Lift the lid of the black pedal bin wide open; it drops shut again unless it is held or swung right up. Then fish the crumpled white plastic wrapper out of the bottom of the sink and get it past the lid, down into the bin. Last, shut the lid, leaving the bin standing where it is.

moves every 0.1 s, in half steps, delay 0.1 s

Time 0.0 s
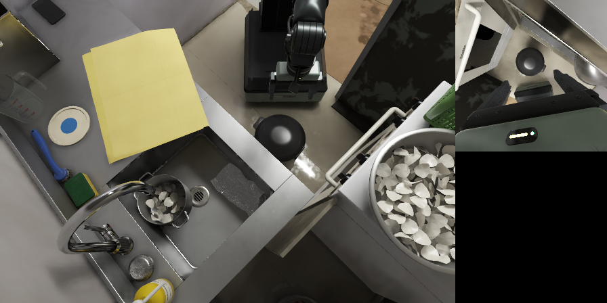C572 R536698361501600500400501504110e539631386

hold
R495500509499504494500
R487498524499512483500
R480494536498516472500
R479490539496518469500
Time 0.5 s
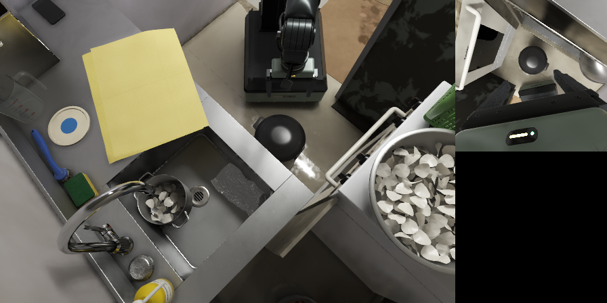C572 R534697365509600499401509510110e535631389

R480486538496518469500
R482482537496518469500
R481476535494518469500
R481472534493518468500
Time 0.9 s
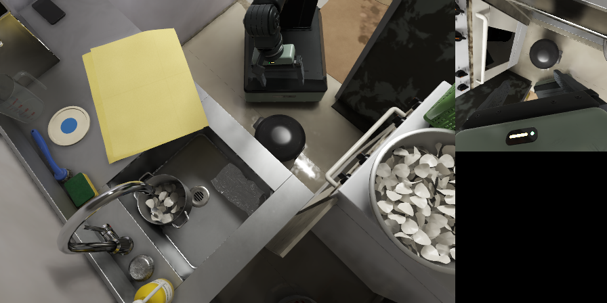C572 R529694373532595493408532522110e518631399

R481468534492518469500
R481464531490518469500
R481460529488518470500
R479456530488518470500
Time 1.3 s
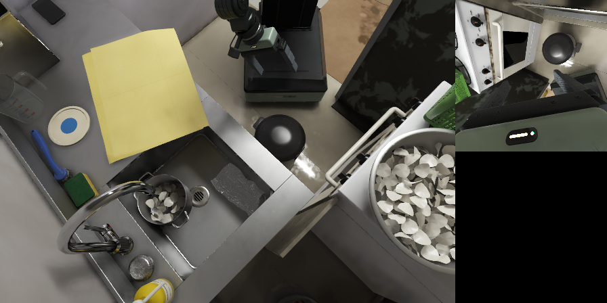C572 R525687379551584481422555531110e504631412

R479450530488518470500
R476446529485518469500
R473446528484516472500
R474446530484514475500
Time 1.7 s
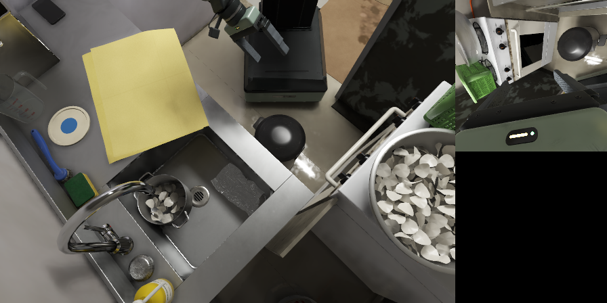C572 R520676386565568465441573534110e493630427

R477446526484514476500
R480452523486512480500
R487466515490508487500
R494484507
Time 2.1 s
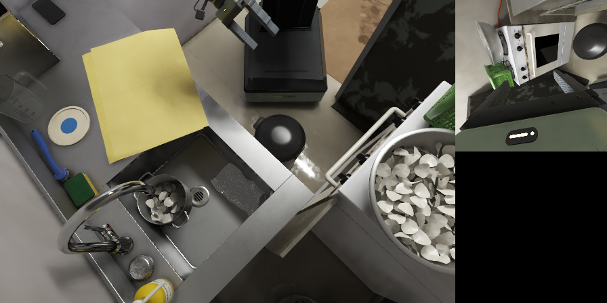C572 R515666391570552452457585530110e485631440

hold
hold
hold
R500502500
R500506500e500506500
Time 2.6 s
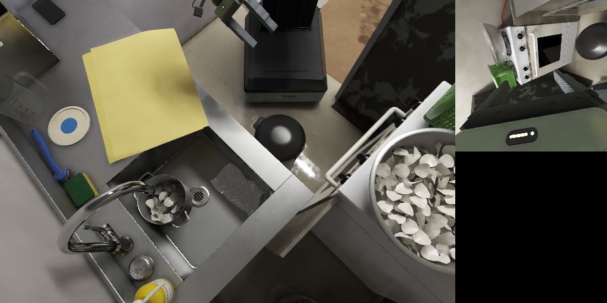C572 R514665391571551451458586529110e485631442

R500512500e500514500
R501520502e500522500
R501526502e500528500
R500532500e500534500
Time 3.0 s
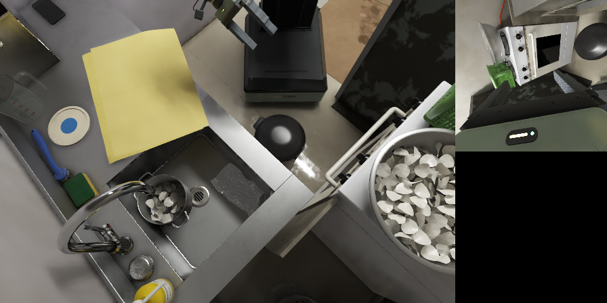C572 R514668392571551451458586529110e485633442

R500540500e500538500
R500546500e502542499
R500550500e502544499
R500554500e504544498
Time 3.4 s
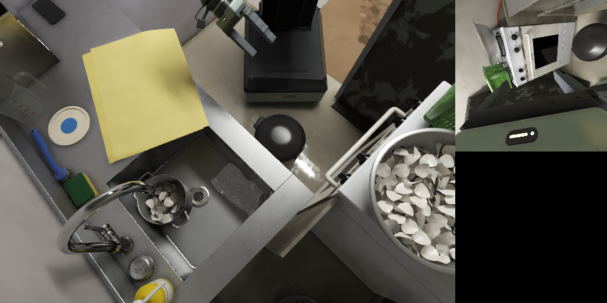C572 R514677391571551451458586529110e485641442

R501552502499500498500e504544498
R501550502e502544499
R500550500e502544499
R500550500e502544499
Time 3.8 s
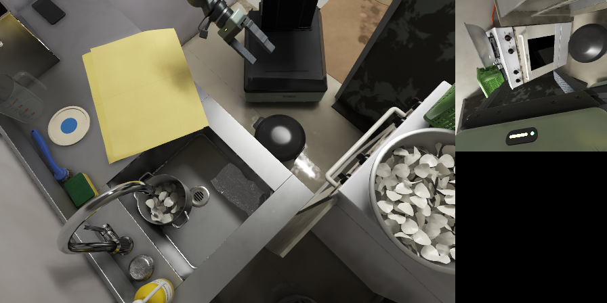C572 R514688392570552452457585530110e485651442

R500548500e502544499
R500548500e500544500
R500548500e500544500
R501548502e503544501
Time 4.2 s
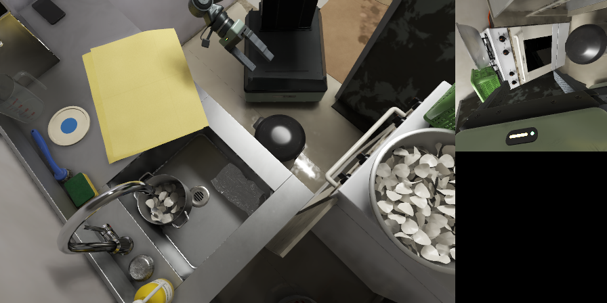C572 R514698391570552452457585530110e485661442

R501550502e503544501
R500550500e502544499
R500550500e502544499
R500550500e502544499
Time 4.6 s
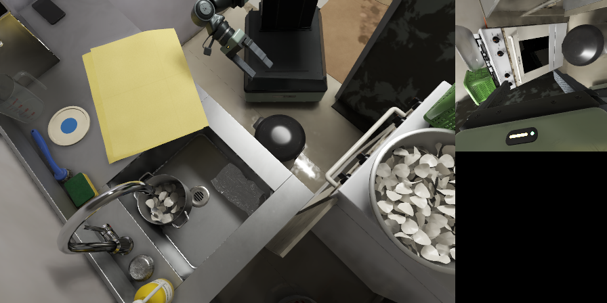C572 R514708391570552452457585530110e485671442

R500548500e500544500
R500548500e500544500
R500550500e502544499
R500550500e502544499
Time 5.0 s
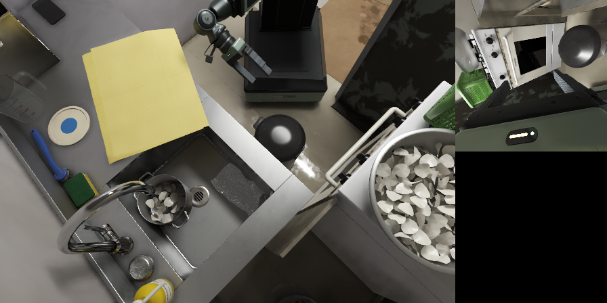C572 R514718391570552452457585530110e485681442

R500550500e503544501
R501550502e503544501
R501550502e503544501
R500550500e500544500
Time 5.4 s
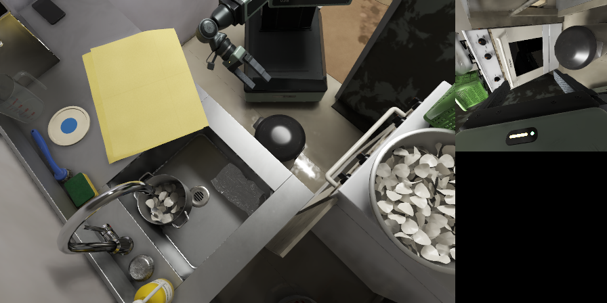C572 R514728391570553452457585530110e485691442

R500548500e500544500
R500548500e500544500
R500550500e500544500
R500550500e502544499
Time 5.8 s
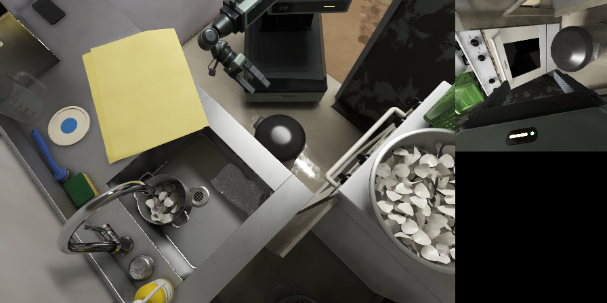C572 R514738391570552452457585530110e485701442

R500550500e500544500
R500548500e501544502
R501548502e501544502
R501550502e501544502
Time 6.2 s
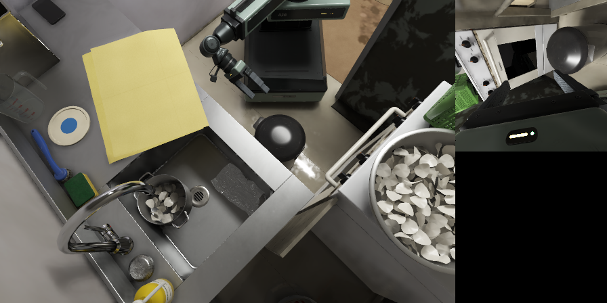C572 R514748391570552452457585530110e485711442

R500550500e500544500
R500548500e500544500
R500544500e500544500
R500540500e498544501
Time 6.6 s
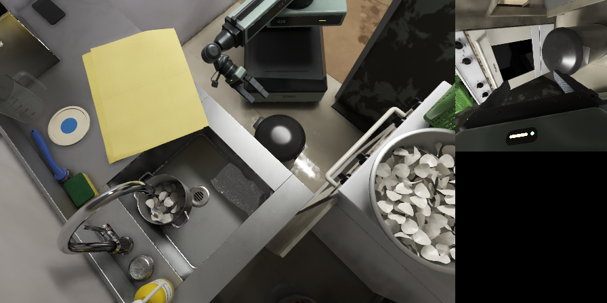C572 R514757391570552452457585530110e485721442

R500532500e498538501
R500524500e498526501
R500516500e500516500
R500510500e500508500
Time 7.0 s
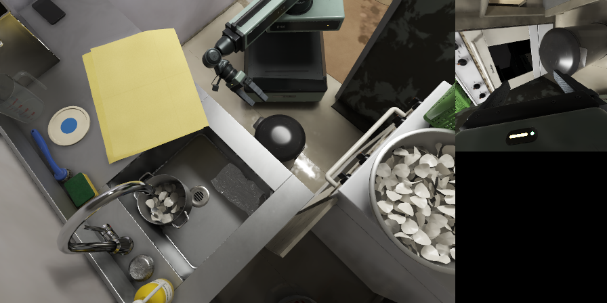C572 R514764391571551451458586529110e485729442

hold
hold
hold
R500504500
R500512500e501512502
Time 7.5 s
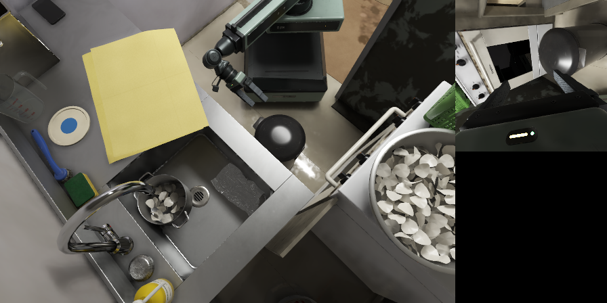C572 R514765391571551451458586529110e485731442

R501524502e501524502
R501534502e501534502
R500544500e502540499
R500554500e504544498
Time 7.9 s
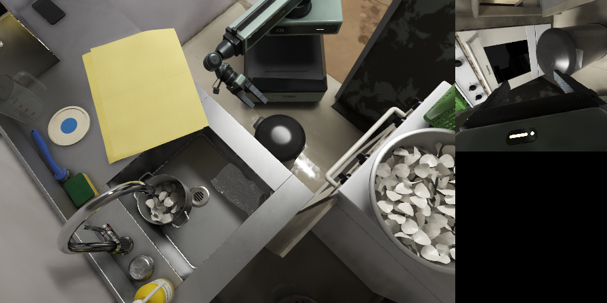C572 R514771392571551451458586529110e485735442

R500556500e504544498
R500552500e502544499
R500552500e502544499
R500550500e500544500
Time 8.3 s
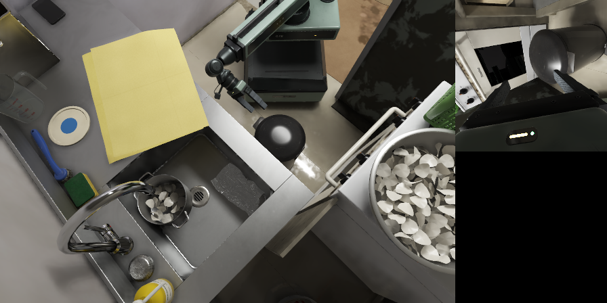C572 R514782391570552452457585530110e485745442

R500548500e500544500
R500550500e500544500
R500548500e501544502
R500550500e501544502
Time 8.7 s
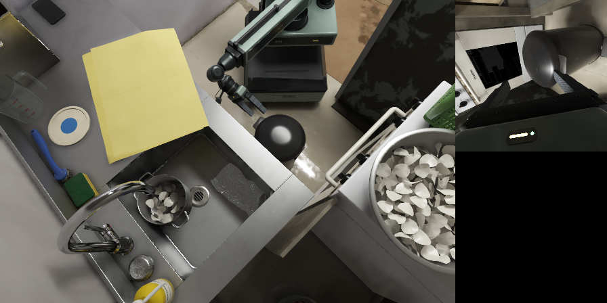C572 R514792391570553452457585530110e485755442

R499550503e501544502
R501550502e501544502
R500550500e500544500
R500548500e500544500
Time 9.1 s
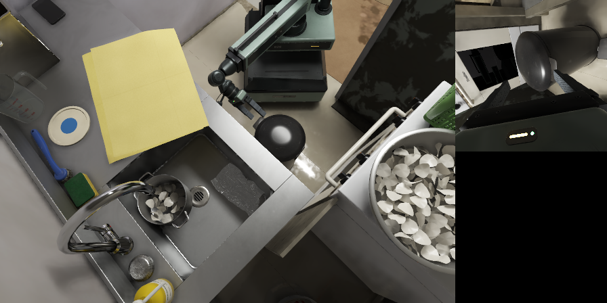C572 R514802392570552452457585530110e485765442

R500546500e500544500
R500542500e498544501
R500532500e496540502
R500520500e498524501
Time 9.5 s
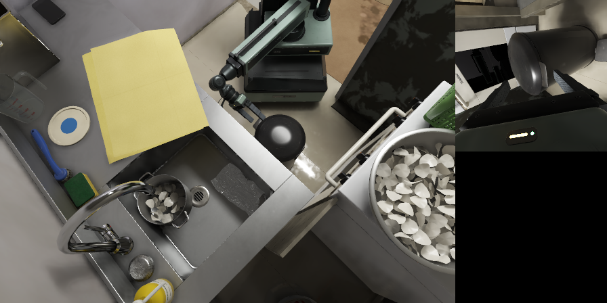C572 R514811391571551451458586529110e485775442

hold
hold
R502500499
R511500490
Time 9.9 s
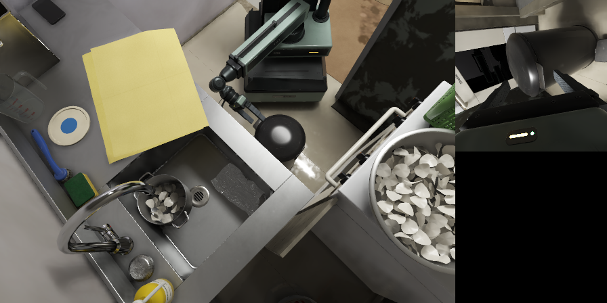C572 R514813391571551451458586529110e485778442

R522502481501498502500
R524502480
R521500483
R513498490
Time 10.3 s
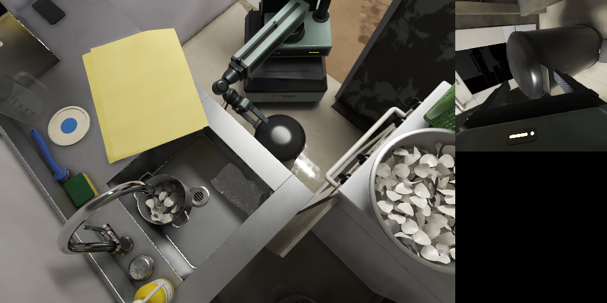C572 R519813388571552452457586529110e487778439

R506494495499500498500
R502484499495500494500
R496474502493500490500
R495460503490500485500
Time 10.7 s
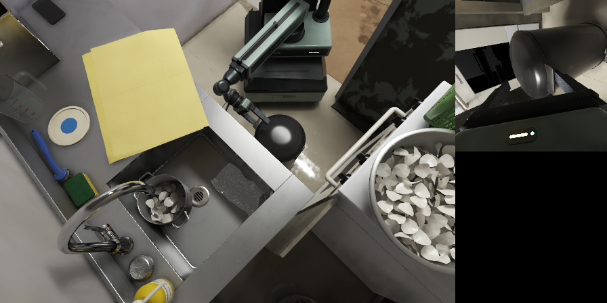C572 R520811387572548451460588527110e488778438

R493450503486500480500
R495438504483500477500
R497428504481500474500
R498426501483500473500
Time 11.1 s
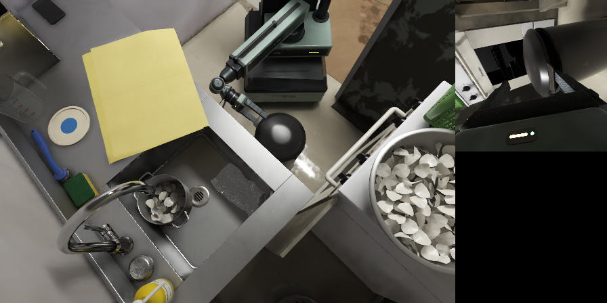C572 R519800388578532447474595517110e484778441

R501428497483498473500
R504426494482498475500
R507428492482500475500
R512428488484500475500
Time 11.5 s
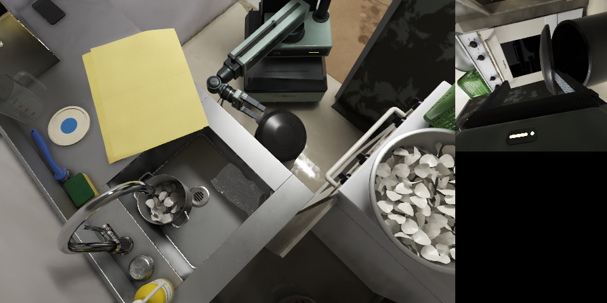C572 R519785387583509445492600505110e481778442

R517428485484500475500
R522430481484500475500
R525430477482500475500
R529432473483500477500
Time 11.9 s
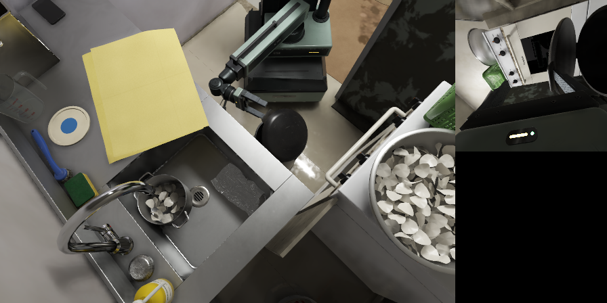C572 R523770383583488445510599494110e484778439

R535436470484502476500
R539440466485502478500
R545446463486500480500
R547452460489500481500
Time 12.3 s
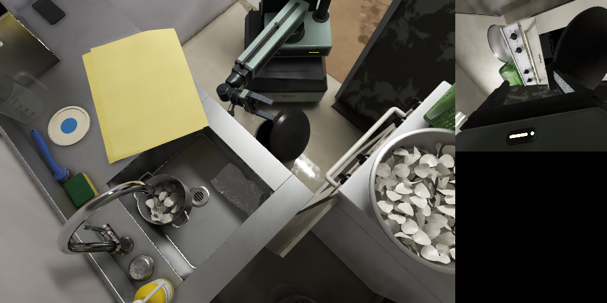C572 R530758377579469447525595482110e492778433

R550456456490500483500
R550464456491500486500
R551470458492500488500
R549476459494500492500
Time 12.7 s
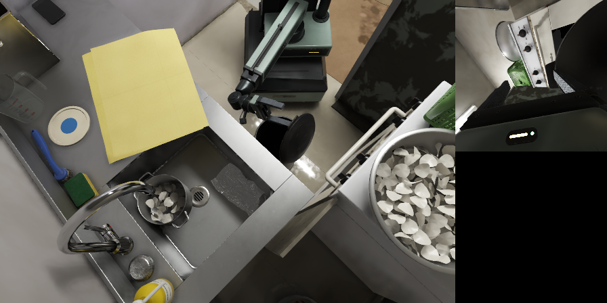C572 R541749367575457450536590476110e502778424

R547482460495500494500
R543486464497500495500
R540490468498500496500
R535494470
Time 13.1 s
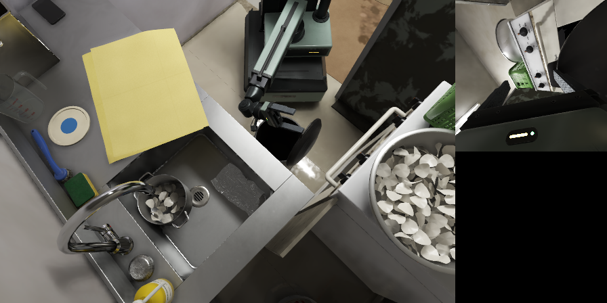C572 R551746359573451452541587473110e512778415

R528498476
R523498483500500500500
R516498488
R504500498
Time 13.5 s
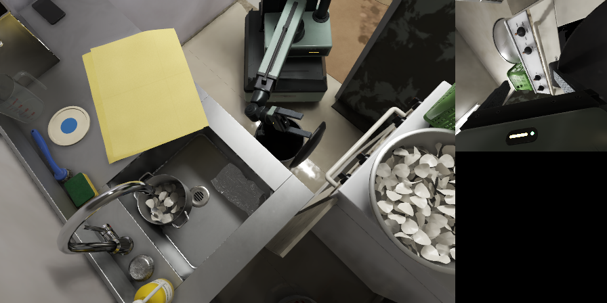C572 R557745354572450452542587472110e517778410

R489500510
R475498521
R468498526500500500500
R478498519
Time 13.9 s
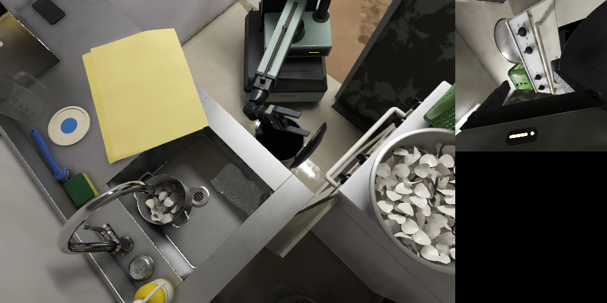C572 R554745357572450452542587472110e516778412

hold
hold
hold
hold
hold
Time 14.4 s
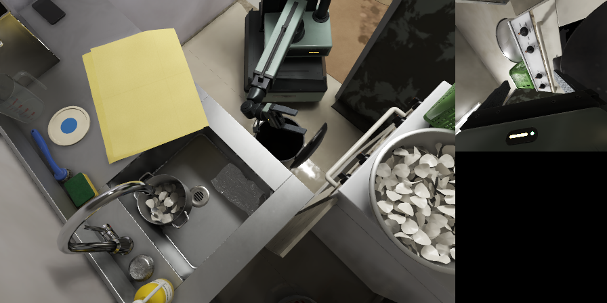C572 R552745358572450452542587472110e514778414

hold
hold
R500496500
R500492500
R501486502e501488502
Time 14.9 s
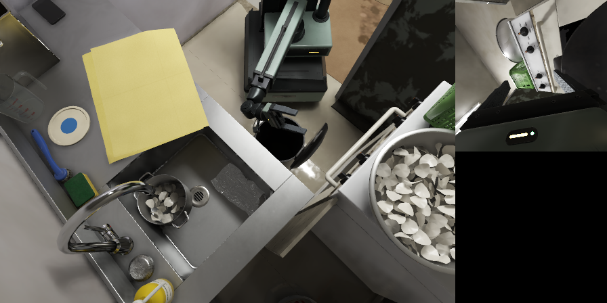C572 R552745358572450452542587472110e514778414

R501480502e501482502
R500472500e500474500
R500464500e500466500
R500458500e500460500
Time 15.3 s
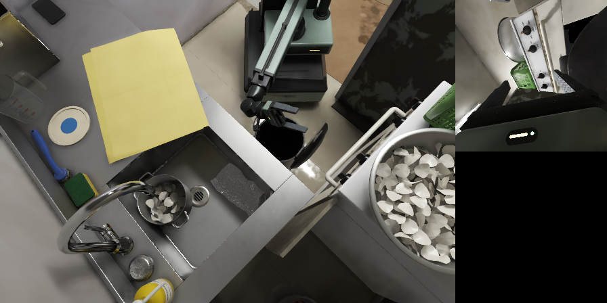C572 R552740358572450452542587472110e514774414

R500454500e502458499
R500448500e502456499
R500442500e504456498
R500442500e504456498
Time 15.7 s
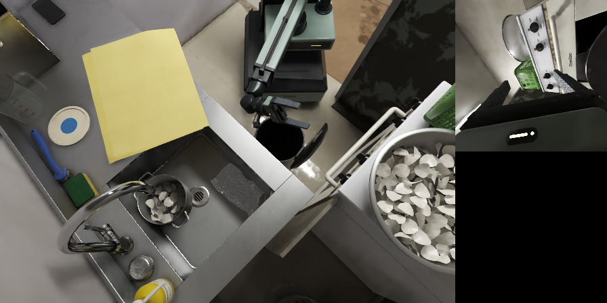C572 R552730358572449452542586472110e514765413

R500446500e503456501
R501448502e503456501
R501450502e501456502
R500450500e501456502
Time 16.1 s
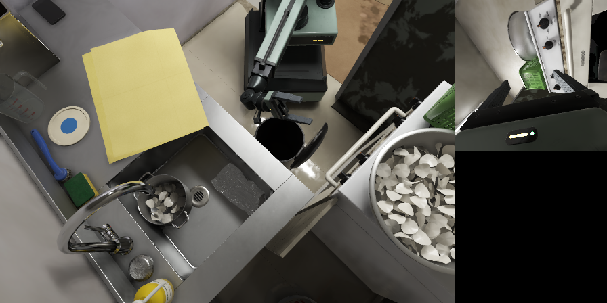C572 R552719358571448453543586471110e514755413

R500448500e502456499
R500448500e502456499
R500448500e500456500
R500448500e500456500
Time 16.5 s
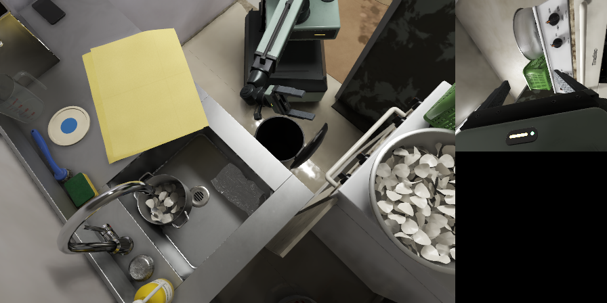C572 R552709358571448453543586471110e514745413

R500448500e501456502
R500452500e501456502
R501450502e501456502
R501448502e501456502
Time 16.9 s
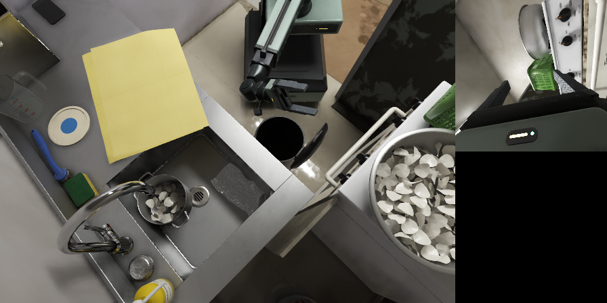C572 R552699358571449452543586472110e514735413

R500448500e502456499
R500452500e500456500
R500452500e501456502
R500448500e501456502
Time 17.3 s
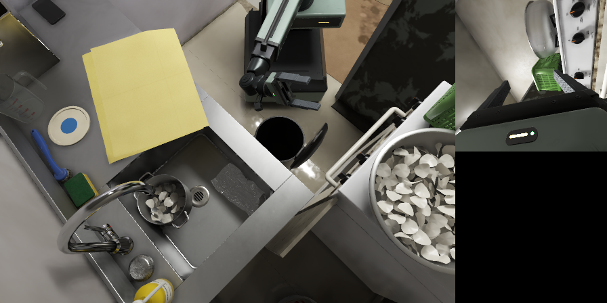C572 R552689358572449452543586472110e514725413

R500448500e500456500
R501450502e501456502
R499450503e501456502
R498448501e502456499
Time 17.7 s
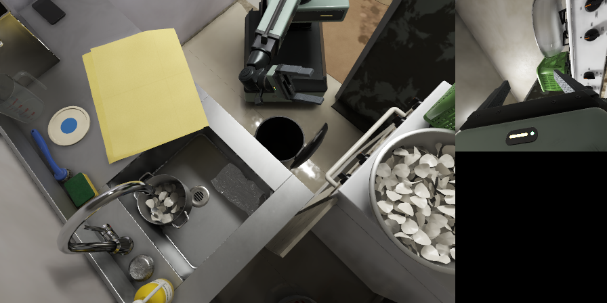C572 R552679358571449452543586472110e514715413

R500448500e502456499
R502448499e502456499
R500448500e502456499
R500448500e501456502
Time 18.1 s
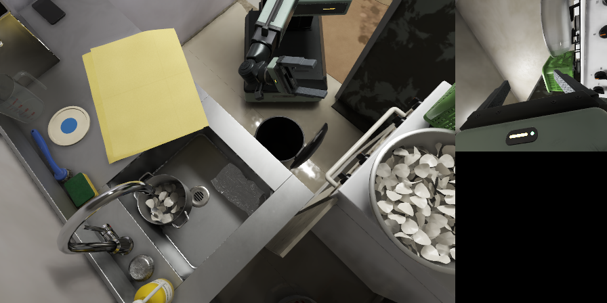C572 R552669358571448453543586471110e514705413

R501450502e501456502
R501452502e501456502
R500450500e500456500
R500450500e500456500
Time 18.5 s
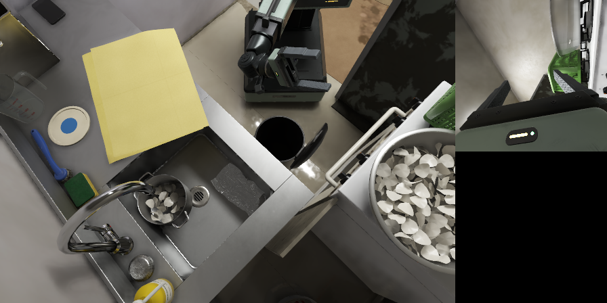C572 R552659358571449452543586472110e514695413

R500450500e500456500
R500454500e499456503
R500462500e499456503
R501468502e499466503
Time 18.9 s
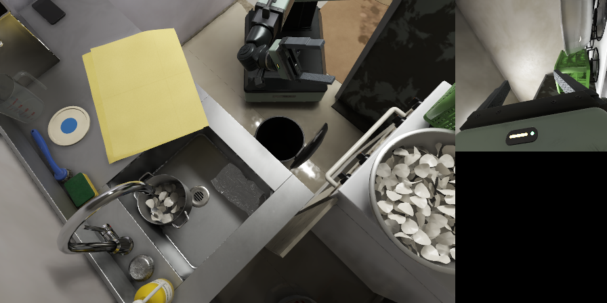C572 R552650358572449452542586472110e514685413

R501476502e501476502
R500484500e501488502
R500492500
hold
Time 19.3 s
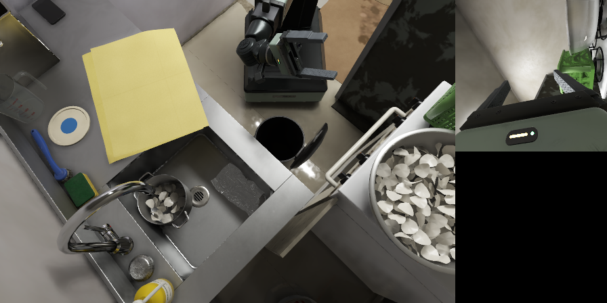C572 R552645358572450452542587472110e514679414

hold
hold
R494518469501506511500
R488540437502514523500
R481552418502516528500
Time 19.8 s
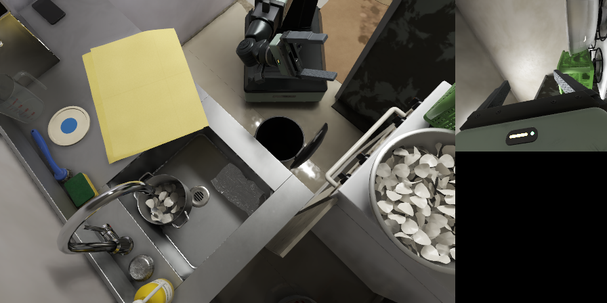C572 R552646356573452451538588472110e513678412

R478556417501516530500
R474560417502516532500
R471560421500516533500
R466560423499514536500
